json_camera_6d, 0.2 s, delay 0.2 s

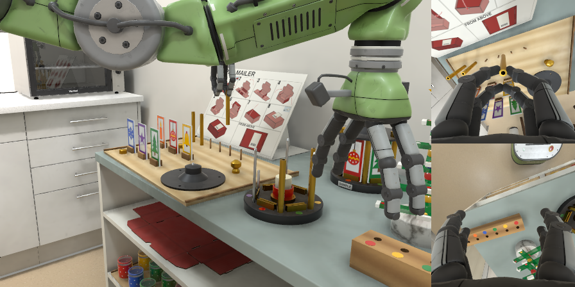R 193 54 502, -1 97 25, -33 -24 91, 126, tips 18 -74 147, 18 74 147, -18 74 147, -18 -74 147. L 21 -164 1194, -1 97 26, 29 25 -92, 6, tips 18 11 146, 18 -11 147, -18 -5 145, -18 5 145. Base. Camera 353, 1 -97 -25
{"right": {"position": [0.193, 0.054, 0.502], "rotation": [-0.944, 0.073, -0.322, -0.330, -0.238, 0.913], "gripper": 0.126, "thumb": [0.018, -0.074, 0.147], "index": [0.018, 0.074, 0.147], "middle": [-0.018, 0.074, 0.147], "ring": [-0.018, -0.074, 0.147]}, "left": {"position": [0.021, -0.164, 1.194], "rotation": [0.957, -0.068, 0.283, 0.291, 0.247, -0.924], "gripper": 0.006, "thumb": [0.018, 0.011, 0.146], "index": [0.018, -0.011, 0.147], "middle": [-0.018, -0.005, 0.145], "ring": [-0.018, 0.005, 0.145]}, "base": [0.000, 0.000, 0.000]}

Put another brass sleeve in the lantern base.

{"right": {"position": [0.194, 0.054, 0.502], "rotation": [-0.944, 0.073, -0.322, -0.330, -0.239, 0.913], "gripper": 0.126, "thumb": [0.018, -0.074, 0.147], "index": [0.018, 0.074, 0.147], "middle": [-0.018, 0.074, 0.147], "ring": [-0.018, -0.074, 0.147]}, "left": {"position": [0.077, -0.160, 1.106], "rotation": [0.970, -0.056, 0.236, 0.243, 0.243, -0.939], "gripper": 0.000, "thumb": [0.018, -0.006, 0.137], "index": [0.018, 0.014, 0.134], "middle": [-0.018, 0.015, 0.133], "ring": [-0.018, -0.016, 0.133]}, "base": [0.000, 0.000, 0.000]}
